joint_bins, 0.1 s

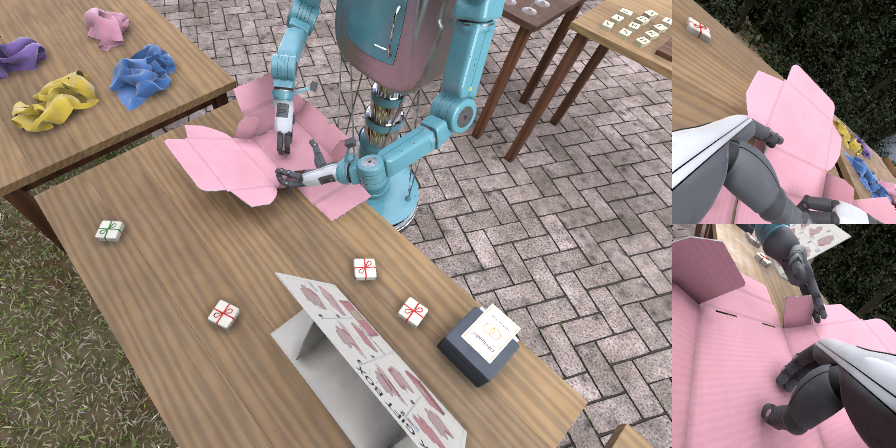R joints 22 11 -44 91 20 -59 0, 437 -11 797, 1 1 -100, 73 68 1, 31, tips 19 26 124, 21 71 125, 4 72 125. L joints 15 17 -10 76 91 -50 17, 496 112 879, -3 -99 -13, -94 -1 33, 96, tips 15 16 121, 21 -106 124, 5 -112 123. Torso joints 367. Base. Camera 920 717 1669, -39 -39 -83, -75 65 4

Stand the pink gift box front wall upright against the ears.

128 128 128 128 128 128 128 74 127 127 129 128 128 128 128 128 128 124 130 129 134 128 128 130 255 128 128 128 128 128 128 128 128 128 128 128 128 128
